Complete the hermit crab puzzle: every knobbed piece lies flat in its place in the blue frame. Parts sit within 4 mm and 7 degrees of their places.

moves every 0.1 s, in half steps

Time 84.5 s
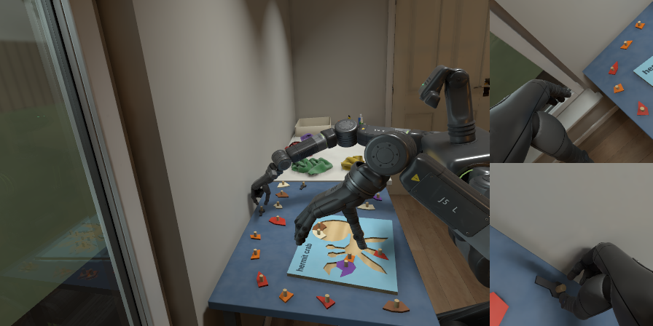C518 R503649560500600500404500527012t515528624i515566625m506543574r490541566l479539559e602581567 L535590385500600500589500455096t515512623i521394624m504394625r487393622l472396602e605586332

R502516502
R502524502
R500524502t501501500i500498500
R502518500t500503500i500496500
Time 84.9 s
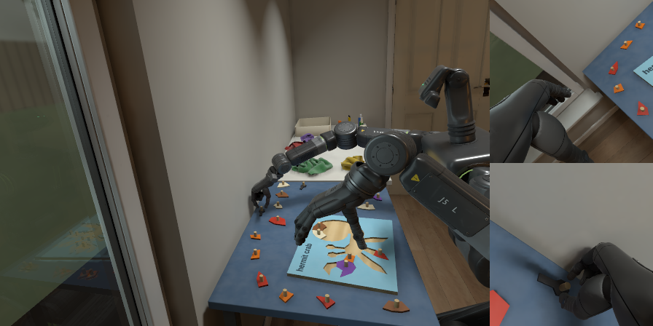C518 R502654561500600500404500527011t515528624i515566625m506543574r490541566l479539559e601583566 L535590385500600500589500455096t515512623i521394624m504394625r487393622l472396602e605586332

R502510500i500496500
Rt500503500i500495500
R502498500t500503500i500495500
Ri500495500
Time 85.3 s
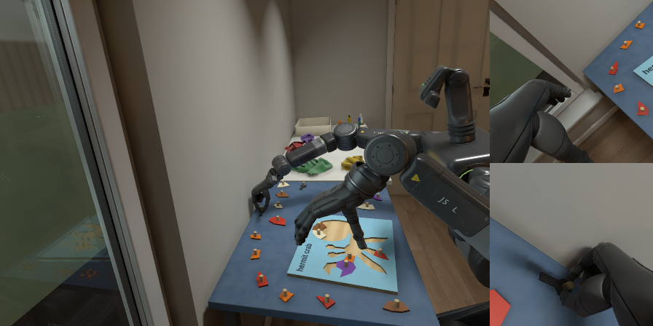C518 R502655561500600500404500527005t515532624i516560625m506543574r490541566l479539559e601584566 L535590385500600500589500455096t515512623i521394624m504394625r487393622l472396602e605586332

Rt500503501i501495500
R502496500i501495500
R502484500t500502499i500497499
R504470500t501507497i501492497m500500498r500500498l500500499
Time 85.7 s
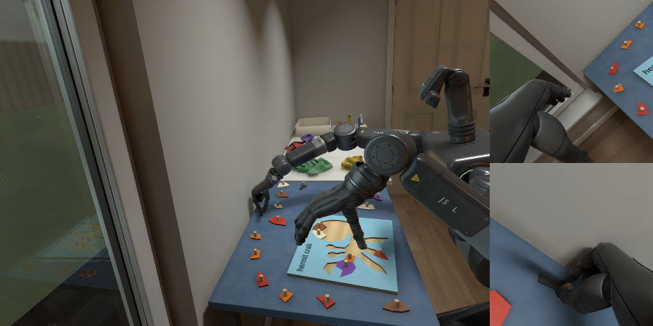C518 R502654560500600500404500527002t515532625i516557626m506543574r490541566l479539559e601584566 L535590385500600500589500455096t515512623i521394624m504394625r487393622l472396602e605586332

R508458494500496500500t501513495i502488495m500500497r500500497l501500497e506472504
R516454482500490500500t501514496i502487495m500500497
R531456459500480498500i502487495m500500497r500500497l501501497
R545460435498470496500t502514496m500500497r500500497
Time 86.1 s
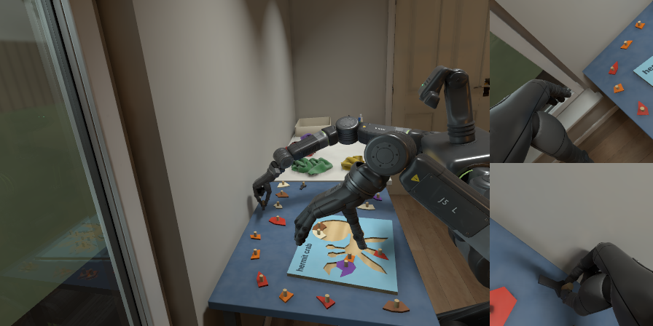C518 R505646556501600500402501519001t515534624i516555625m506544571r490540563l479539556e604577569 L535590385500600500589500455096t515512623i521394624m504394625r487393622l472396602e605586332

R558470415498460494500m500500497r500500497l500500498
R564482407498456494500m500500497r500500497l500500498e520480516
R566492401500454494500e514486510
R566492401500454494500m500500497r500501497l500501498e506490504
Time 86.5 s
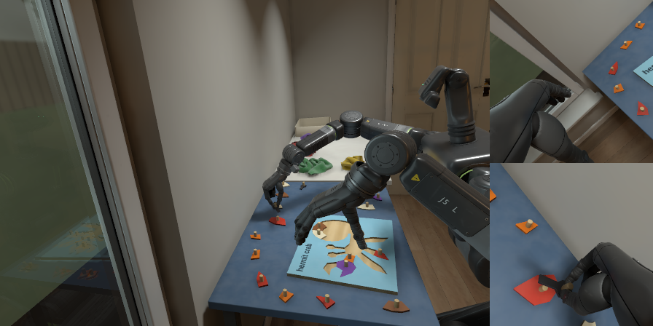C518 R518641536505600501401505489001t515534624i516555625m506544567r490540559l479540553e609573573 L535590385500600500589500455096t515512623i521394624m504394625r487393622l472396602e605586332

R568494399500452492500e502494500
R566496401500454492500m500500497l500501498e496494494
R566498399500454492500r499501499e490500490
R566502401500454494500e486500486
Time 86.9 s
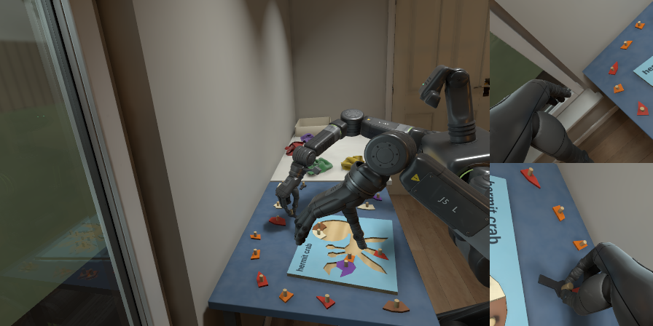C518 R532641515509600504411510456001t515534624i516555625m506544564r490541557l478541551e608571572 L535590385500600500589500455096t515512623i521394624m504394625r487393622l472396602e605586332

R566502401500454494500m500501499r499501499l500501500
R566502401502454494500
R568506401504454494500
R566508401504454494500e467502459
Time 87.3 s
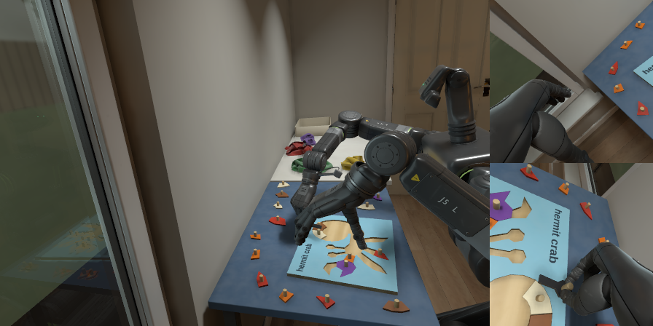C518 R546642493511599510432515429001t515534624i516555625m506545563r490542556l478542551e604571566 L535590385500600500589500455096t515512623i521394624m504394625r487393622l472396602e605586332

R560508413502460494500e467500455
R549506429502466496500
R535506451502476498500
R523510470500486500500
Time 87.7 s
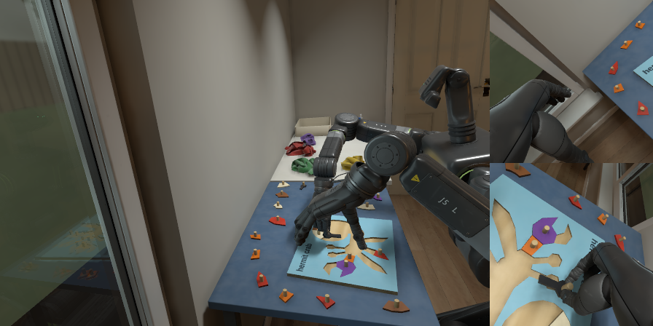C518 R556644478511598515452518414001t515534624i516555625m506545563r490542556l478542551e598572558 L535590385500600500589500455096t515512623i521394624m504394625r487393622l472396602e605586332

R512526484500494500500
R508542494
R504532500498498500500
hold
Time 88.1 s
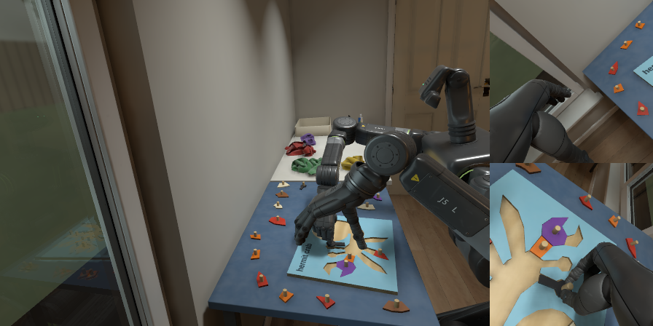C518 R558651475510598515456518412001t515534624i516555625m506545563r490542556l478542551e596576557 L535590385500600500589500455096t515512623i521394624m504394625r487393622l472396602e604586332

R502498502500500500500
R502496500
hold
hold
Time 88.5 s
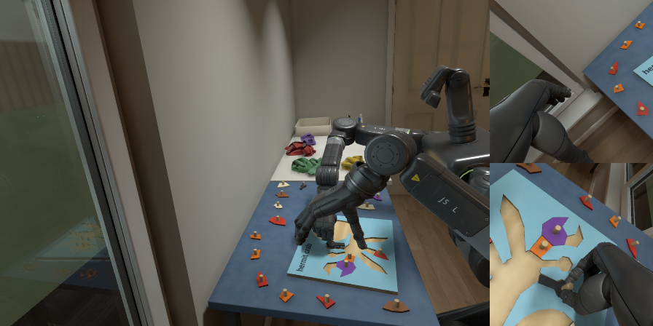C518 R557651475510598515456518412001t515534624i516555625m506545563r490542556l478542551e596576557 L535590385500600500589500455096t515512623i521394624m504394625r487393622l472396602e605586332

hold
R502498502496504500500
R500498502494506502500
R500496502494506502500
R502498502496504502500t503514495r500501499
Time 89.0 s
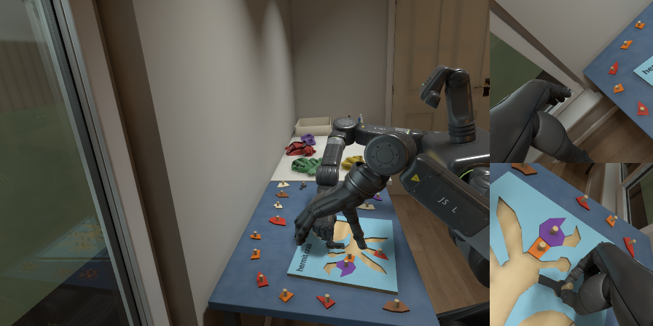C518 R557650475510599512453515413001t515534624i516555625m506545563r490542556l478542551e596576558 L535590385500600500589500455096t515512623i521394624m504394625r487393622l472396602e605586332

R502502502
R502506502498502500500
R502506500
R502506500500500500500
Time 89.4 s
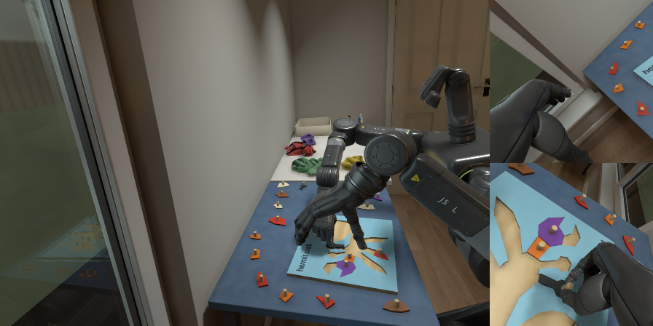C518 R557652475510599510451514414001t516534624i516555625m506545563r490543556l478542551e597577559 L535590385500600500589500455096t515512623i521394624m504394625r487393622l472396602e605586332

R500504498e496496492
R500502498
R502500500492500506500
R506502506484500510500
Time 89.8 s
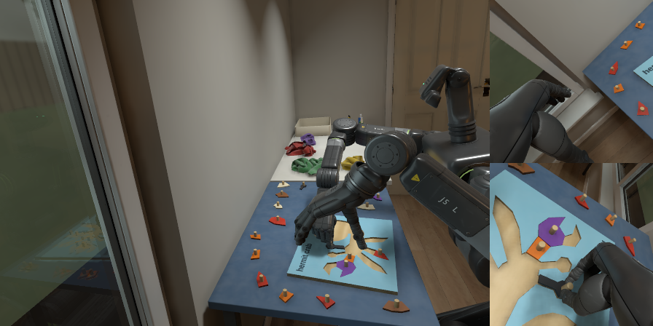C518 R557653475509599509451512413001t515534624i516555625m506545563r490543556l478542551e597577559 L535590385500600500589500455096t515512623i521394624m504394625r487393622l472396602e605586332

R508504508480500514500
R506504508480500512500
R504500506488500508500
hold
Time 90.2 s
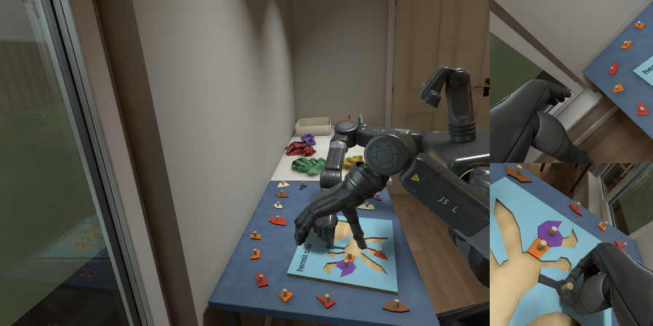C518 R557654476501600496451497413001t515534624i516555625m506545563r490543556l478542551e601582566 L535590385500600500589500455096t515512623i521394624m504394625r487393622l472396602e605586332

R502498500
hold
Rt502511497i502491497
Rt501504499i501497499
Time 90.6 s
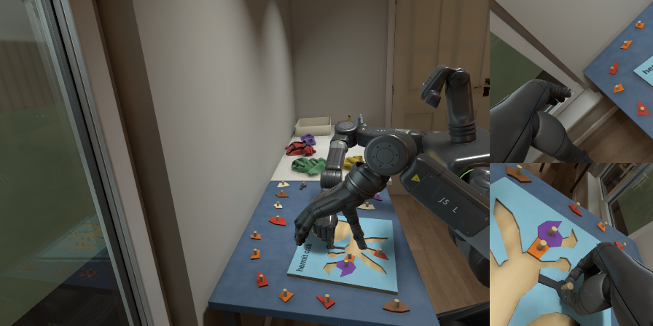C518 R557654476501600496451497413001t515534624i516555625m506545563r490543556l478542551e601581566 L535590385500600500589500455096t515512623i521394624m504394625r487393622l472396602e605586332

R502500502t500499500i500501500
Rt500499500
Rt500498500i499501500
R502494500t500498500i499502500
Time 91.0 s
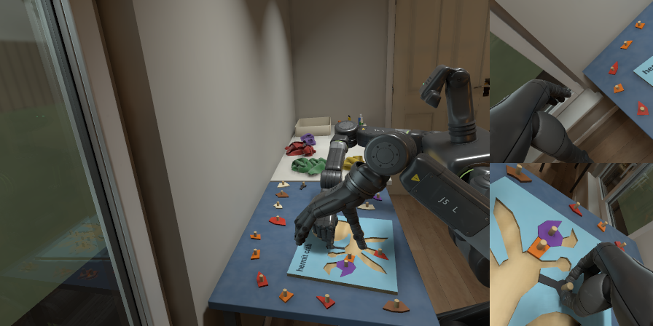C518 R557654476501600496451497413005t515531624i516557626m506545563r490543556l478542551e601582566 L535590385500600500589500455096t515512623i521394624m504394625r487393622l472396602e605586332

R502490500t500494500i499507500m500500502r500499501l500499501
R502482500i499508500m500501504r500499502l500500503
R502474504t500498500m500499506r500498506l500499504
R498464510m500499504r500499504l501498506
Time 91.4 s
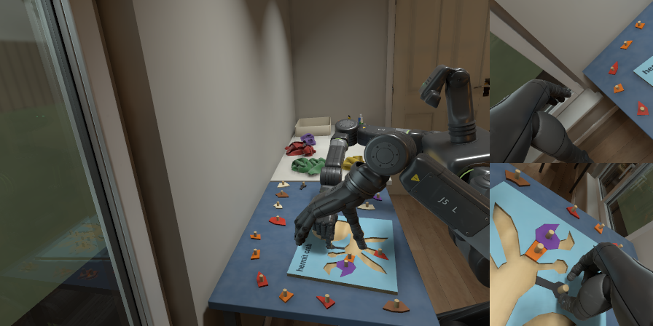C518 R557650476501600496451497413013t515527624i515565626m506544568r490541560l478541555e601580566 L535590385500600500589500455096t515512623i521394624m504394625r487393622l472396602e605586332

R490460520m500498505r500499506e512480512
R473466541500502500500m500499504r500499505l500500502
R461480561502504500500r500499503l500500502
R450488577502506500500m500500502r500500502
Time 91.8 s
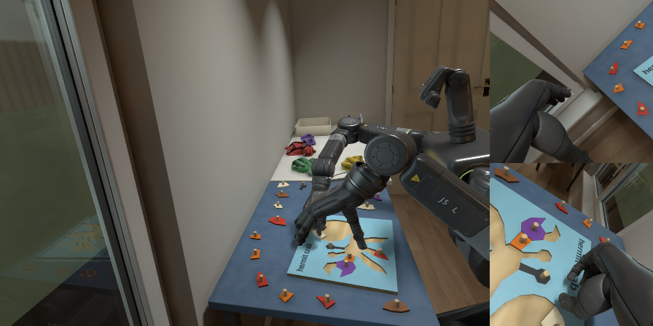C518 R551644486501600497449498414012t515527624i515566626m507543573r490540565l478540559e605579570 L535590385500600500589500455096t515512623i521394624m504394625r487393622l472396602e604586332

R442490587
R440492591502504500500l501499501e518518520
R440494593502506500500m500501501e510514512
R440496591502506502500e506518508
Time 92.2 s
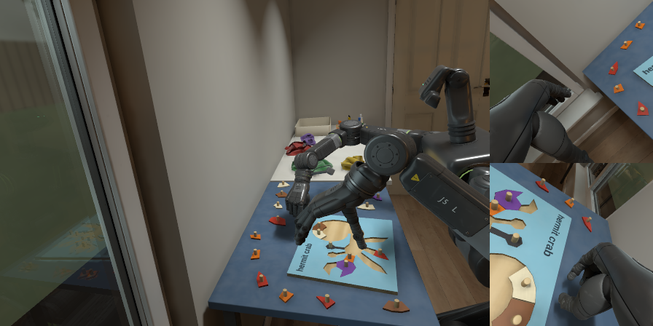C518 R537643505501600498446499416012t515527624i515566626m507543574r490540566l479539560e609583574 L535590385500600500589500455096t515512623i521394624m504394625r487393622l472396602e605586332

R440502591502504502500e502522504
R440504593502504502500e494518496
R442506589502506500500
R448506579
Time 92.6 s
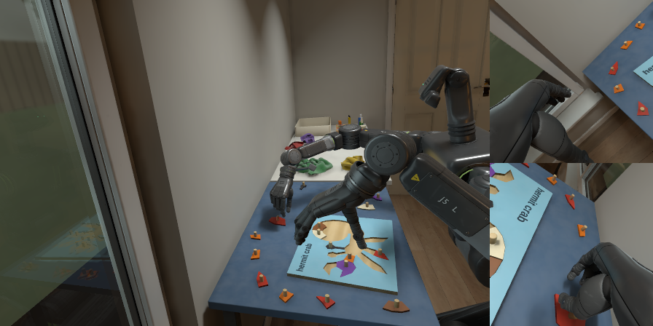C518 R524644524500600499443499418012t515527624i515566626m507544574r490540566l479539560e608587574 L535590385500600500589500455096t515512623i521394624m504394625r487393622l472396602e605586332

R459508567502504500500
R471508547
R481508530502502502500
R492514516
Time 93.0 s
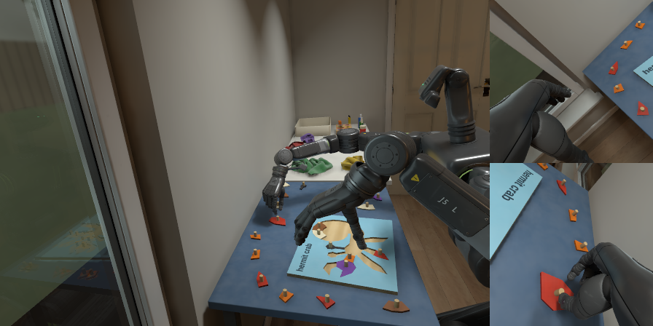C518 R518647534500600500442500419012t515527624i515566626m507544574r490540566l479539560e605591572 L535590385500600500589500455096t515512623i521394624m504394625r487393622l472396602e605586332

R498518506
R500512502
hold
hold
hold
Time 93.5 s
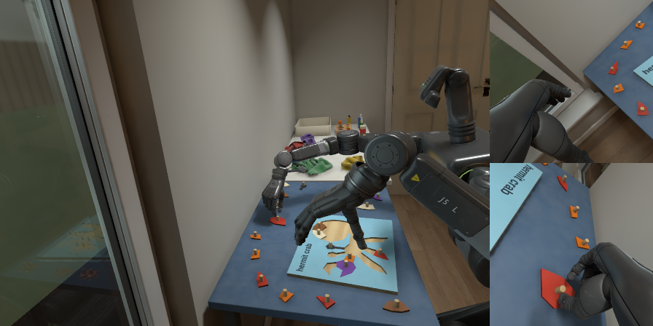C518 R518649534500600500442500419012t515527624i515566626m507544574r490540566l479539560e605592571 L535590385500600500589500455096t515512623i521394624m504394625r487393622l472396602e605586332

R502506502
R502516504
R502524502
R502524502t500502501i501496500
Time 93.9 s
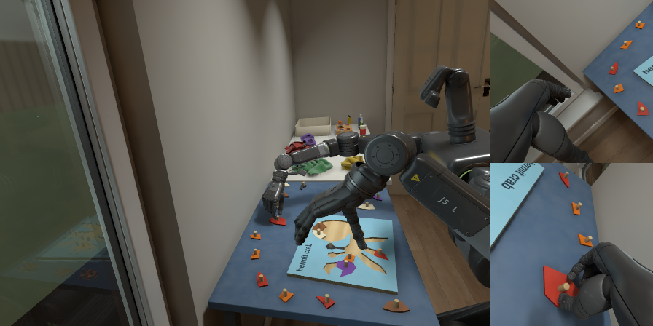C518 R518653534500600500442500419012t515528624i515566626m507544574r490540566l479539560e605594571 L535590385500600500589500455096t515512623i521394624m504394625r487393622l472396602e605586332

R502516500t500504501i501494500
R502508500t500505500i501494500
Rt499506500i500494500
Rt499506500i500494500
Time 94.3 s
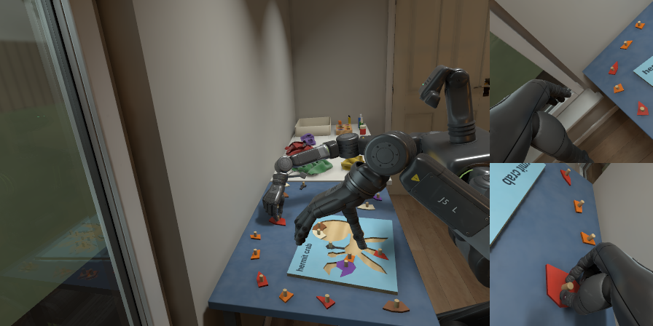C518 R518655534500600500442500419003t515533625i516558626m507544574r490540566l479539560e605596570 L535590385500600500589500455096t515512623i521394624m504394625r487393622l472396602e605586332

Rt500505500i501494500
Rt501504499i501495499
Rt501509497i501491496m500500498r500500498l500501498
Rt501514495i502486494m500500497r500500497l501500497
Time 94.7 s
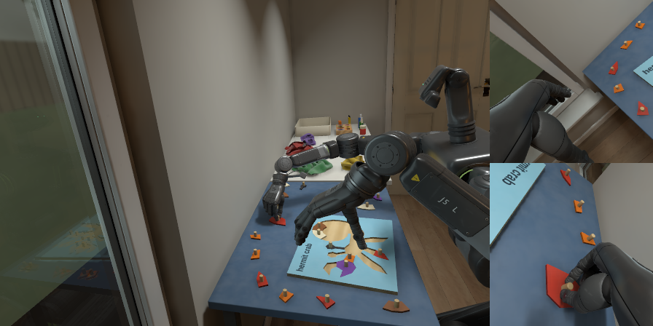C518 R518655534500600500442500419001t515534625i516557626m507544573r490540565l479539559e605596570 L535590385500600500589500455096t515512623i521394624m504394625r487393622l472396602e605586332

R502498502t502515494i503486494m500500497r500500497l501500497
R504498504t502516494i503484494m500500497r500500497l501500497
Rm500500497r500500497
Rm500500497r500500497l500500498
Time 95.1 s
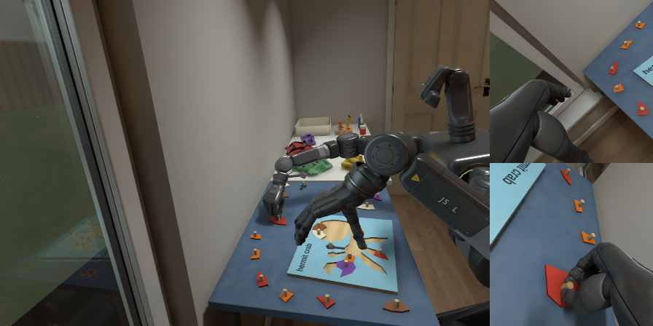C518 R518655534500600500442500419000t515535624i517556626m507544569r490540561l479539555e605596571 L535590385500600500589500455096t515512623i521394624m504394625r487393622l472396602e605586332

R502498500t502515495m500500497r500500497l500500498
hold
R502492500m500500497r500501497l500501498
R502478500e498484500
R506464498500498500500m500500497l500501498e500476502
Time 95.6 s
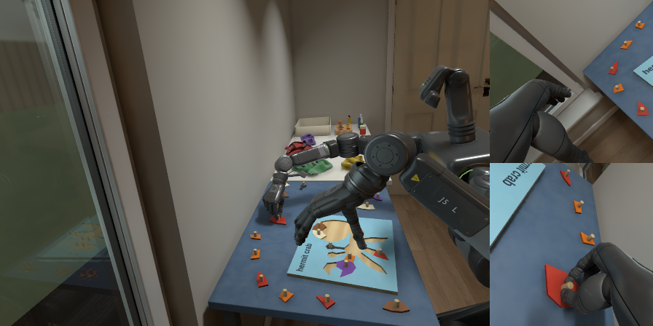C518 R518654534500600500442500419000t515535624i517556626m507544565r490541558l479540553e605594571 L535590385500600500589500455096t515512623i521394624m504394625r487393622l472396602e605586332

R512454490500492500500
R527454475498480502500m500501498r500501499l500501499
R545456455496468504500
R563464435494456504500
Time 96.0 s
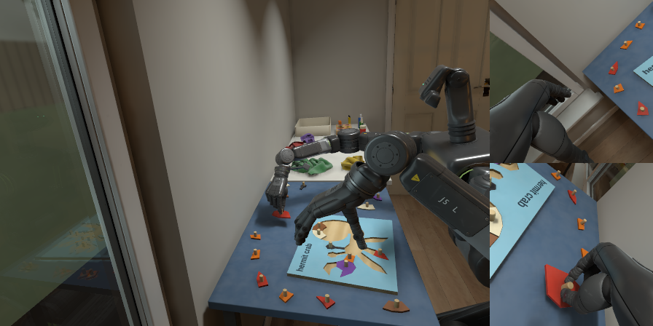C518 R523644528498600499454498411001t515535624i517556626m507545563r490541557l478541551e607591573 L535590385500600500589500455096t515512623i521394624m504394625r487393622l472396602e605586332

R574478426494446504500r499502499e504498506
R580488418494442502500e498502498
R580492418492440502500e492510492
R580492416492440502500e486514486
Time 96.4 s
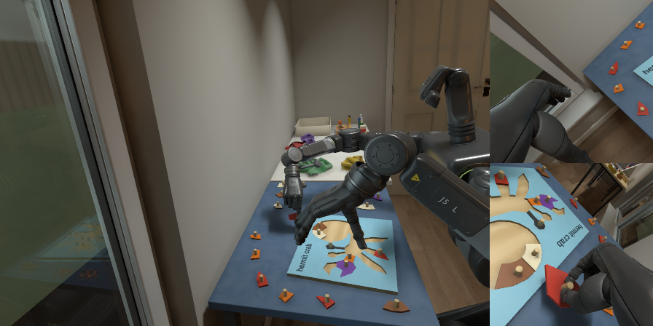C518 R539641511497600494493493400001t515535624i517556626m507545563r490543556l478542551e607591573 L535590385500600500589500455096t515512623i521394624m504394625r487393622l472396602e605586332

R580498416492440500500e480516478
R580500416492440498500e475514471
R580502416492440498500e471516463
R578506418492440498500e467518457
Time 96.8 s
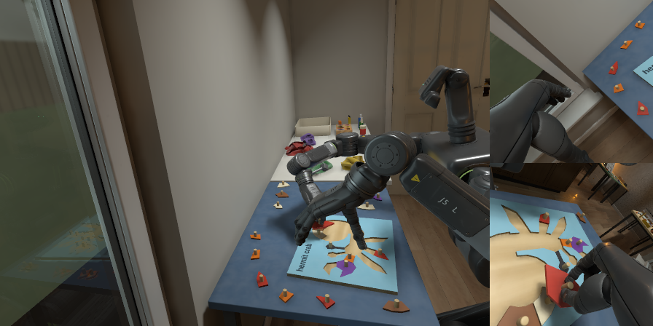C518 R556642493502599488537488408001t515535624i517556626m507545563r490543556l478542551e602594568 L535590385500600500589500455096t515512623i521394624m504394625r487393622l472396602e605586332

R576504418492442498500e465516449
R574510422492446496500e463520445
R563506431492452496500e467516445
R549508449496464496500
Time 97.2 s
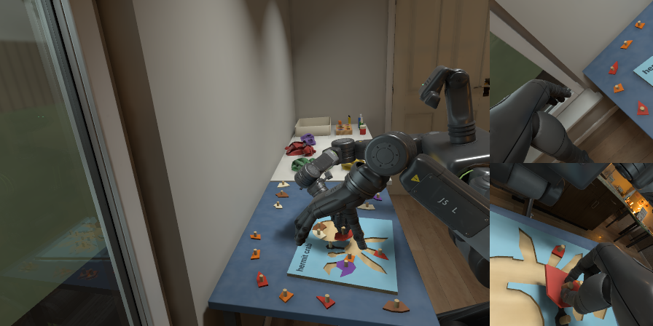C518 R571643476509598485570482430001t515535624i517556626m507545563r490543556l478542551e595598557 L535590385500600500589500455096t515512623i521394624m504394625r487393622l472396602e604586332

R533506467498476498500
R520518482498486500500
R510536492498494500500
R506536498
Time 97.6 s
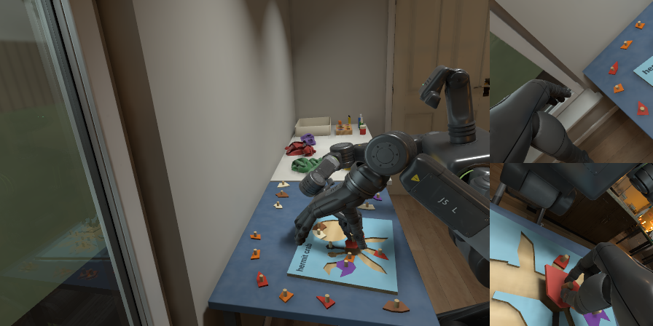C518 R576648470512598485578481440001t515535624i517556626m507545563r490543556l478542551e593601552 L535590385500600500589500455096t515512623i521394624m504394625r487393622l472396602e604586332

R502518500
R502502502500500500500
R502498502
hold
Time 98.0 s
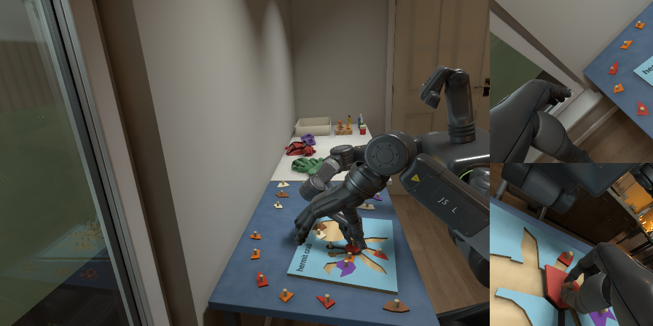C518 R576650470513598485578481440001t515535624i517556626m507545563r490543556l478542551e593603552 L535590385500600500589500455096t515512623i521394624m504394625r487393622l472396602e604586332

R502498502498498500500t503515495
R500502504494498498500
R500504504
R500506502
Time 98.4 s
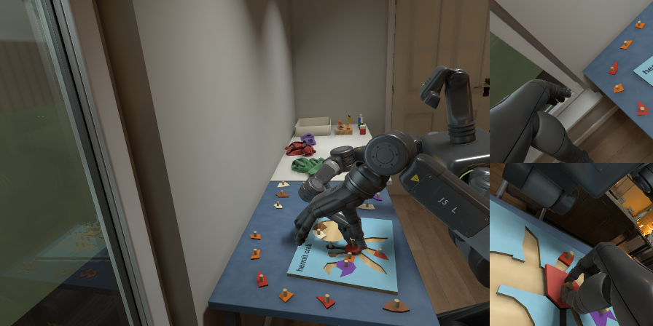C518 R576651471514597482578478441001t516535624i517556626m507545563r490543556l478542551e593604552 L535590385500600500589500455096t515512623i521394624m504394625r487393622l472396602e604586332

R500504502
R500502504
R500502504504500504500
R504504500510500510500e494480494
